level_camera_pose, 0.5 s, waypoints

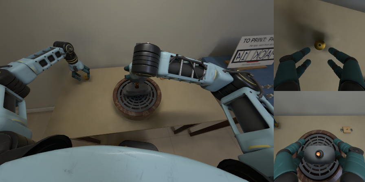R 6 323 322, -7 79 61, 99 0 12, 70, tips 18 -43 131, 19 43 131, -19 47 131, -19 -48 131. L -394 504 469, 0 100 0, 95 0 31, 45, tips 19 31 131, 19 -31 131, -19 -31 131, -19 31 131. Base. Head 7 56. Camera 563, 0 83 56, 100 0 0
R501581330493579561599500512070t500500500i500500500m500500500r500500500 L401626367500600500595500531045t500500500i500500500m500500500r500500500 B500500500 E500500

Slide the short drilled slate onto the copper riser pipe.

R500583330493579561599500512071m500456491r500545491 L402626367500600500595500531046r500501500
